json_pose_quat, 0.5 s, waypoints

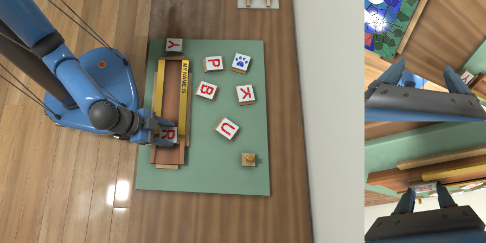R 357 -571 898, 65 -23 -72, 34 94 0, 51. L 527 -51 973, 10 -7 -99, 1 -100 7, 94. Base. Camera 370 -814 1733, 5 31 -95, 96 -29 -5
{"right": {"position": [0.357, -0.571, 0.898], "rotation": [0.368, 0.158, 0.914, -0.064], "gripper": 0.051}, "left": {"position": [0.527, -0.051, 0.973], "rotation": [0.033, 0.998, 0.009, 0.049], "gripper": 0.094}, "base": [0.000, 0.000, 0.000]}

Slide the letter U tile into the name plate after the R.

{"right": {"position": [0.359, -0.568, 0.897], "rotation": [0.369, 0.158, 0.914, -0.064], "gripper": 0.066}}
